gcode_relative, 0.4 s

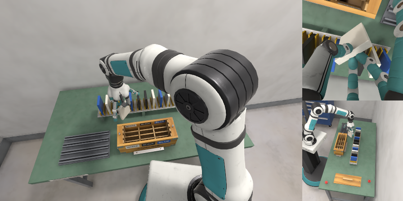R 420 396 253, 0 0 -100, 41 91 0, 11, tips 0 -13 146, 92 -30 144, 7 12 146, -7 12 146, -98 -32 141. Base. Camera 16 198 826, 61 7 -79, 12 -99 0

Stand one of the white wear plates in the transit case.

G91 G1 X-27.2 Y-19.4 Z2.2 A-0.1 B0.0 C-23.8 S0.0
